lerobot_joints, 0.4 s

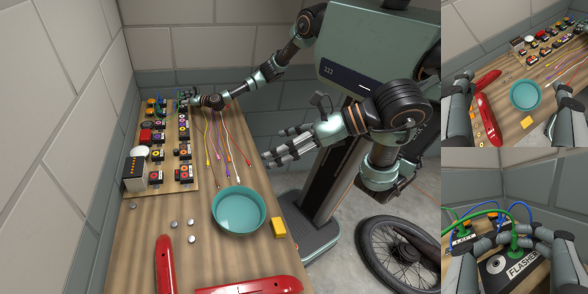R joints -9 36 74 117 46 23, 467 -683 75, 56 -81 -14, -82 -57 1, 3, tips 0 -11 128, 12 8 130, -12 10 130. L joints 22 4 136 40 -109 60, 498 115 365, 56 -56 -61, -79 -57 -22, 126, tips 0 75 145, 12 -74 147, -12 -74 147. Torso joints 783. Base. Camera 811 386 710, -37 -64 -67, -88 48 2
{"right_j1.pos": -9.3, "right_j2.pos": 35.5, "right_j3.pos": 73.9, "right_j4.pos": 117.4, "right_j5.pos": 45.8, "right_j6.pos": 23.0, "right_grip.pos": 3, "right_thumb_x.pos": 0.0, "right_thumb_y.pos": -11.4, "right_thumb_z.pos": 128.2, "right_index_x.pos": 11.5, "right_index_y.pos": 8.1, "right_index_z.pos": 130.3, "right_middle_x.pos": -11.5, "right_middle_y.pos": 10.1, "right_middle_z.pos": 130.0, "left_j1.pos": 22.1, "left_j2.pos": 4.4, "left_j3.pos": 135.9, "left_j4.pos": 40.4, "left_j5.pos": -108.8, "left_j6.pos": 60.4, "left_grip.pos": 100, "left_thumb_x.pos": 0.0, "left_thumb_y.pos": 75.1, "left_thumb_z.pos": 145.4, "left_index_x.pos": 11.5, "left_index_y.pos": -74.1, "left_index_z.pos": 146.5, "left_middle_x.pos": -11.5, "left_middle_y.pos": -74.1, "left_middle_z.pos": 146.5, "t1.pos": 783.2, "forward.pos": 0.0, "left.pos": 0.0, "turn_left.pos": 0.0}

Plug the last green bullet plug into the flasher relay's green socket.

{"right_j1.pos": -7.7, "right_j2.pos": 33.9, "right_j3.pos": 69.9, "right_j4.pos": 113.9, "right_j5.pos": 44.1, "right_j6.pos": 25.6, "right_grip.pos": 0, "right_thumb_x.pos": 0.0, "right_thumb_y.pos": 8.2, "right_thumb_z.pos": 114.0, "right_index_x.pos": 11.5, "right_index_y.pos": -9.4, "right_index_z.pos": 118.8, "right_middle_x.pos": -11.5, "right_middle_y.pos": -7.5, "right_middle_z.pos": 119.2, "left_j1.pos": 22.2, "left_j2.pos": 3.8, "left_j3.pos": 135.7, "left_j4.pos": 39.9, "left_j5.pos": -109.0, "left_j6.pos": 59.9, "left_grip.pos": 100, "left_thumb_x.pos": 0.0, "left_thumb_y.pos": 75.2, "left_thumb_z.pos": 145.4, "left_index_x.pos": 11.5, "left_index_y.pos": -74.1, "left_index_z.pos": 146.5, "left_middle_x.pos": -11.5, "left_middle_y.pos": -74.1, "left_middle_z.pos": 146.5, "t1.pos": 783.1, "forward.pos": 0.0, "left.pos": -0.1, "turn_left.pos": 0.0}
